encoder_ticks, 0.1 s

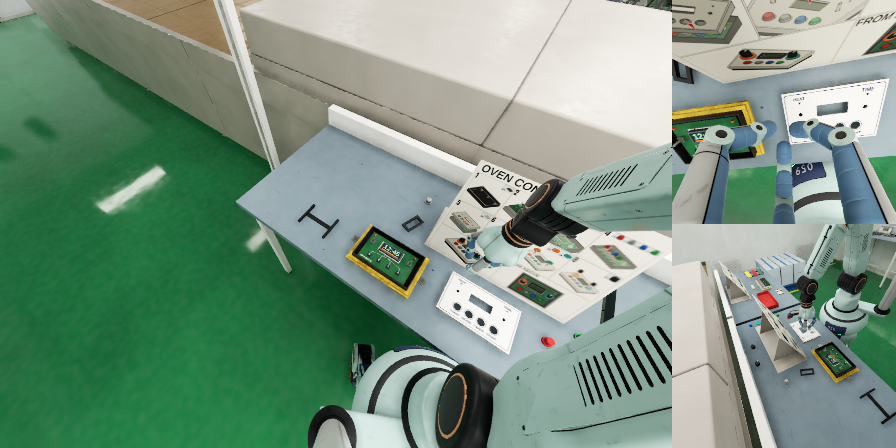R joints 22 7 135 8 34 130, 297 -113 981, 0 4 -100, -93 -36 -1, 18, tips 0 -18 144, 13 8 143, -15 8 143. Torso joints 300. Base. Camera 38 219 1536, 51 6 -86, 12 -99 0
2301,2131,3580,2144,2431,3523,18,0,-18,144,13,8,143,-15,8,143,300,0,0,2048

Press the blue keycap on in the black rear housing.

2421,2136,3558,2148,2455,3434,33,0,-25,146,21,12,146,-21,12,146,300,0,0,2048
